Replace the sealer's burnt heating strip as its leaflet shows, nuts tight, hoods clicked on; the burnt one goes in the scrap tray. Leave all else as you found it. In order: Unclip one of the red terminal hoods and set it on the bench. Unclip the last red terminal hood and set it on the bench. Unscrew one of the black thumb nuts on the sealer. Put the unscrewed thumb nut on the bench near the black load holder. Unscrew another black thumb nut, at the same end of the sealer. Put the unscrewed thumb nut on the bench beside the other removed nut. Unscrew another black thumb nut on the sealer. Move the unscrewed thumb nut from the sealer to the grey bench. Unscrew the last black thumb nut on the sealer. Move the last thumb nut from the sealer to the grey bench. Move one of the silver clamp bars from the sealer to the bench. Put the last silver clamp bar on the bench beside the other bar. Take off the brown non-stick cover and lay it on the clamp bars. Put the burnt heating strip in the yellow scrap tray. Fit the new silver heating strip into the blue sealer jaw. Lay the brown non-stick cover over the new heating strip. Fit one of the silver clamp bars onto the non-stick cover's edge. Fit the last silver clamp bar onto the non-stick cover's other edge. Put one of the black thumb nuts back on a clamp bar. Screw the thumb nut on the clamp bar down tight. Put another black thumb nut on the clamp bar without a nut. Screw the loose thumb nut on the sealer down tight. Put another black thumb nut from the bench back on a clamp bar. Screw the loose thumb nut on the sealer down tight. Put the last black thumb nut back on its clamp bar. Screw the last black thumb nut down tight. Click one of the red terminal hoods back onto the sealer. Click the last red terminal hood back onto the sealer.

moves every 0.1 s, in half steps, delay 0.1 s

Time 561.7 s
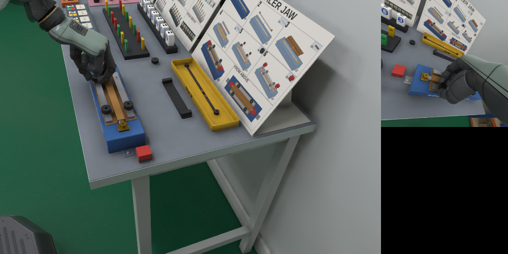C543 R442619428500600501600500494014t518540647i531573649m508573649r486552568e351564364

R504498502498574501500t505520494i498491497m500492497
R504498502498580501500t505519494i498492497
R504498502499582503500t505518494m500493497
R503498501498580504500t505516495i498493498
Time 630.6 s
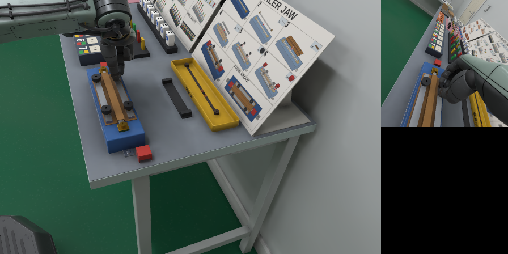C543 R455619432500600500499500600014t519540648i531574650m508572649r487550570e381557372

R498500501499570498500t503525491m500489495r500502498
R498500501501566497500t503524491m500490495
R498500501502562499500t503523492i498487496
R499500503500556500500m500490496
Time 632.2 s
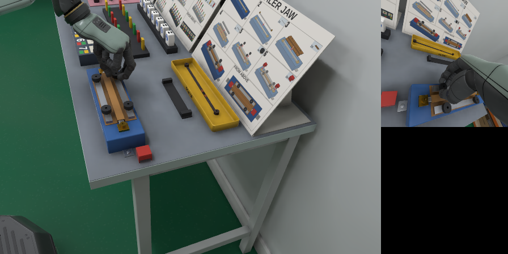C543 R455619433500600501597500475014t515540648i531571649m509574650r486552567e363561376

R500498500498562501500
R502498499498532501500
Rt512524491i497491497
Rt513523492i498493498m499486494
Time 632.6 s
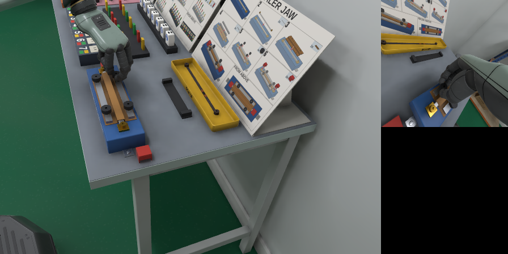C543 R455619434501600500578499437012t514541647i531570649m509575650r486552567e370558386

Rt513521493
Rt507512497i499496499m499492497
Rt500501500i500499500m500499500
Rt499500500i500500499m500501500
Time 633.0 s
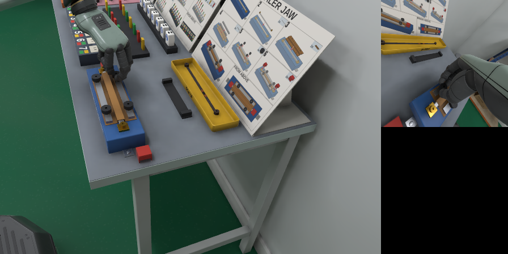C543 R455619434500600500578499437013t515540648i531570649m508575650r486552567e370558386

R499500498t500500499i500501500
Rt501500499m500501499
Ri500502500m500501500
Rt501496500i500505500m500505500
Rt503494501i499508500m500504500r500498505
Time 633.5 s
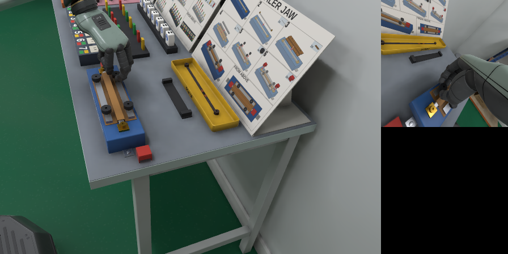C543 R455619433500600500578500437017t514538647i532572649m509577650r486552567e371558386

Rt505494501i499508500r500498506
Rt504497501i499504501m499500500r500499506
Rt503500501m500499500r500499507
Rr500499506
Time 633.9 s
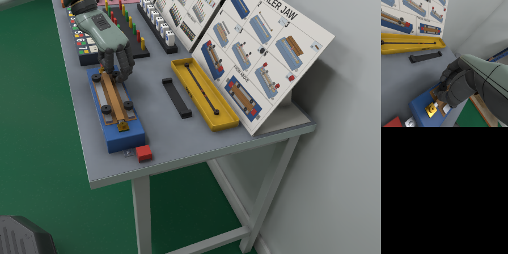C543 R455619433500600500577500437029t518532648i531580649m508581650r487550572e371558386

Ri500499500r500498505
hold
hold
R500480500500498500500r500500501
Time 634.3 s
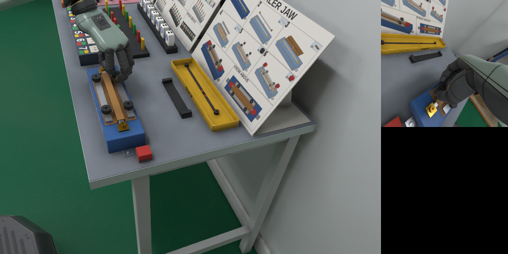C543 R455619433500600500577500437028t519533649i531580650m508580650r487548579e371558386

R497460507500494500500t500499500i500501500m500501500
R489464524500478500500t500495500i500505500m500505500
R480480539500458500500t500492500i500508500m500508500
R476490547500448500500t500492500i500508500m500508500
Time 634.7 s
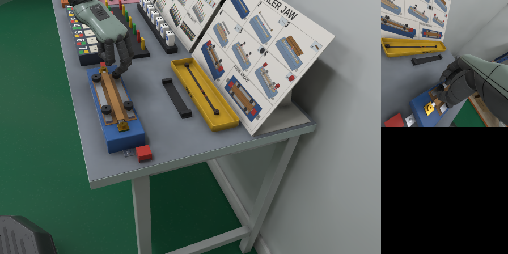C543 R454613436500600500582500443030t519532649i531581650m509581650r487548580e369558385

R475496550500448500500
R475500550501448502500i500502500
R476502551503446501500
R477502549502446499500
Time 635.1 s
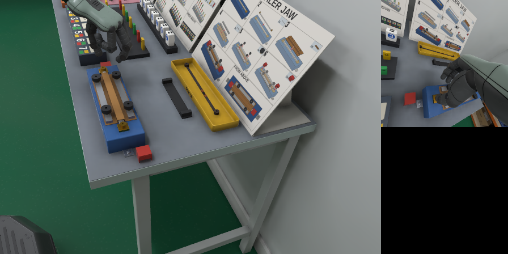C543 R449612447500600499598500480045t519524649i531589650m509589650r487548580e364560382

R475504550502448499500
R475518550503448501500
R477534546501452502500
R486546530501468502500
